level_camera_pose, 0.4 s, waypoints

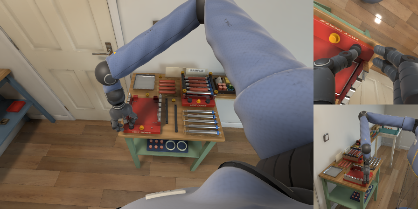R -174 696 414, 1 100 0, -92 1 -38, 34, tips 0 -30 179, 15 26 178, -15 27 178. Base. Head -19 51. Camera 780, 0 78 63, 100 0 0
R457674353501600500408501462034t500500500i500500500m500500500 B500500500 E500500

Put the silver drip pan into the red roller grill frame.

R456670354501600500408501461055t500486498i500515500m500515500
